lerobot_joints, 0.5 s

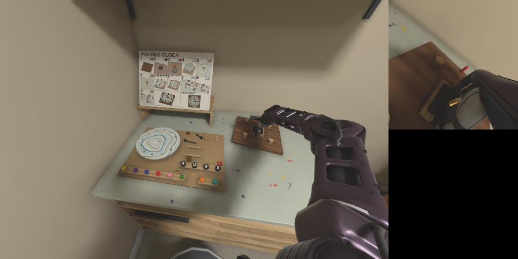R joints 91 62 -119 54 80 -37 45, 557 -550 35, 0 -1 -100, 78 -62 0, 35, tips 13 6 105, 12 69 105, 5 38 53, -9 36 47, -18 35 42. Torso joints 603. Base. Head -18 41. Camera 131 -29 532, 72 -23 -66, -30 -95 0
{"j1.pos": 91.5, "j2.pos": 61.9, "j3.pos": -119.4, "j4.pos": 54.4, "j5.pos": 80.1, "j6.pos": -37.3, "j7.pos": 44.8, "grip.pos": 43, "thumb_x.pos": 12.8, "thumb_y.pos": 5.8, "thumb_z.pos": 104.6, "index_x.pos": 12.5, "index_y.pos": 68.8, "index_z.pos": 105.3, "middle_x.pos": 5.2, "middle_y.pos": 37.7, "middle_z.pos": 52.7, "ring_x.pos": -8.7, "ring_y.pos": 36.1, "ring_z.pos": 46.5, "little_x.pos": -18.4, "little_y.pos": 35.3, "little_z.pos": 42.3, "t1.pos": 602.6, "forward.pos": 0.0, "left.pos": 0.0, "turn_left.pos": 0.0, "pan.pos": -17.6, "tilt.pos": 41.2}

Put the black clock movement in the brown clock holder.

{"j1.pos": 91.5, "j2.pos": 61.9, "j3.pos": -119.4, "j4.pos": 54.5, "j5.pos": 79.9, "j6.pos": -37.3, "j7.pos": 45.0, "grip.pos": 60, "thumb_x.pos": 12.7, "thumb_y.pos": -1.8, "thumb_z.pos": 104.5, "index_x.pos": 12.3, "index_y.pos": 79.5, "index_z.pos": 105.2, "middle_x.pos": 5.2, "middle_y.pos": 36.2, "middle_z.pos": 57.7, "ring_x.pos": -8.7, "ring_y.pos": 35.1, "ring_z.pos": 49.5, "little_x.pos": -18.4, "little_y.pos": 33.8, "little_z.pos": 44.8, "t1.pos": 602.6, "forward.pos": -0.1, "left.pos": -0.1, "turn_left.pos": 0.0, "pan.pos": -17.4, "tilt.pos": 41.2}
